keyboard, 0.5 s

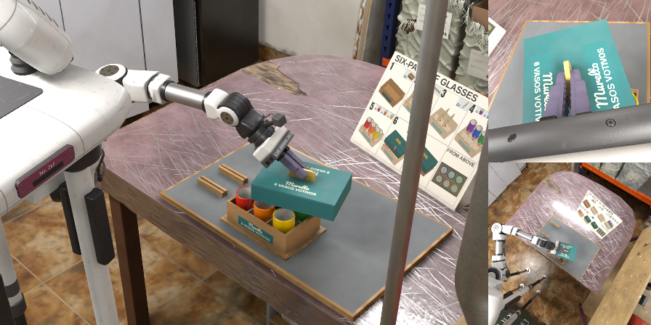R 133 982 1383, 73 60 -33, -41 0 -91, 5. Base. Camera 1175, -1 57 82, 100 1 0

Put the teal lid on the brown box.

> a59 f19 w7 e17 x5
